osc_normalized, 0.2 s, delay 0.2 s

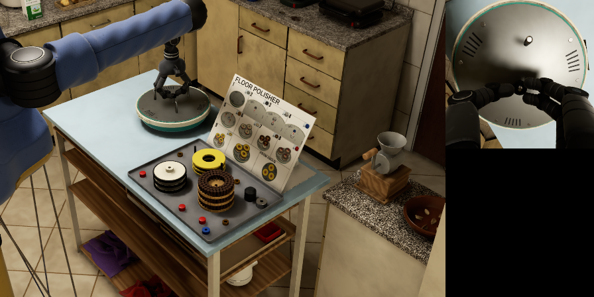R 914 -99 109, 0 1 -100, -74 67 0, 15, tips 0 -21 159, 15 16 160, -15 16 160. Base. Camera -885 -1337 1393, 71 40 -58, 49 -87 1

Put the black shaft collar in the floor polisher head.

[-0.002, 0.003, -0.028, 0.000, 0.000, 0.000, 1.00, 0.000, 0.000, 0.000, 0.000, 0.000, 0.000, 0.000, 0.000, 0.000, 0.000, 0.000, 0.000]
